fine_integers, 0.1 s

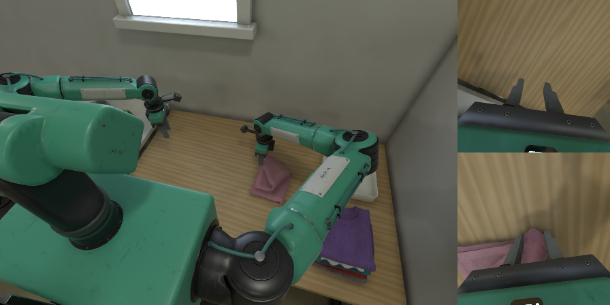R 640 -169 21, -1 1 -100, 100 -4 -1, 40. L 564 224 173, -1 -10 -99, -94 -33 5, 38. Base. Camera -28 -255 871, 60 22 -77, 28 -96 -5
64042,-16931,2095,-22539,-21762,12,4023,56437,22381,17348,24923,-17584,747,3828,0,0,0

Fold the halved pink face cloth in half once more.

64067,-16933,1741,-22541,-21750,-22,4025,56430,22386,17330,24924,-17584,727,3828,10,1,-2
